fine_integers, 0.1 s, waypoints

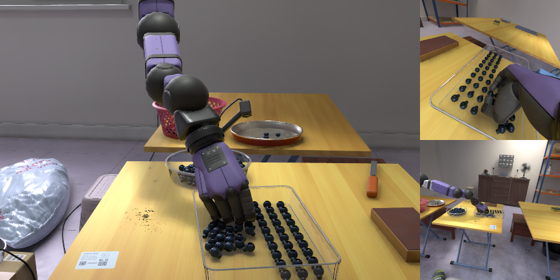R 636 306 553, -10 37 -92, 97 25 -1, 0, tips 18 33 104, 19 59 104, 6 35 82, -8 31 74, -18 32 66. Camera 1341 335 892, -95 -13 -28, -13 99 -1
63646,30644,55340,-17191,-22171,-3380,0,1770,3339,10418,1870,5898,10438,650,3465,8193,-824,3054,7358,-1796,3155,6636

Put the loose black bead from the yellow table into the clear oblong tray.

63646,30643,55740,-17282,-22113,-3349,427,1770,2834,10448,1769,6265,10456,638,3440,8245,-828,3041,7452,-1758,3181,6723
